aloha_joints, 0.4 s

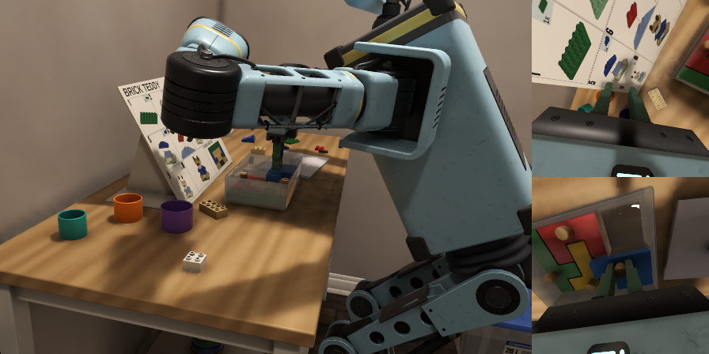R joints 112 16 -85 116 -99 96 -95, 381 -5 63, 0 1 -100, 25 -97 -1, 19. L joints 124 64 -80 131 -106 85 2, 488 262 177, 46 -4 -88, -80 -43 -40, 29. Torso joints 329. Base. Camera -88 1013 395, 42 -85 -32, -89 -46 7
[2.168, 1.120, -1.391, 2.286, -1.851, 1.492, 0.033, 0.26, 1.947, 0.272, -1.486, 2.017, -1.721, 1.673, -1.662, 0.17, 0.329, 0.000, 0.000, 0.000]

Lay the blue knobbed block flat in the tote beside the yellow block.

[2.168, 1.120, -1.391, 2.286, -1.851, 1.492, 0.033, 0.26, 1.940, 0.272, -1.493, 2.015, -1.730, 1.668, -1.665, 0.00, 0.329, 0.000, 0.000, 0.000]
